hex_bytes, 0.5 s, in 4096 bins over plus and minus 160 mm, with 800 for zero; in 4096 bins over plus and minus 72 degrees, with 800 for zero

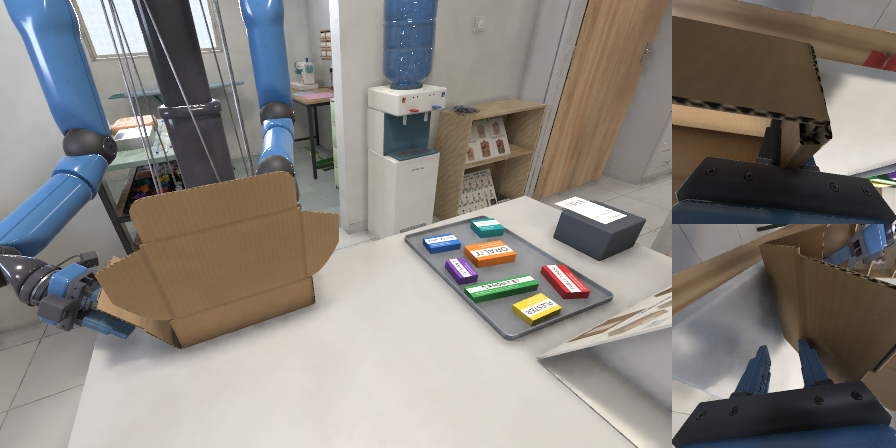R -381 402 395, 86 50 -8, 51 -84 21, 40. L -94 432 523, 19 88 -43, 92 -1 38, 13. Base. Camera 1234, -3 51 86, 100 5 0

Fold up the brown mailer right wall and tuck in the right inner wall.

8DDB119D492877A76E6A3800800800800800800F22800800800
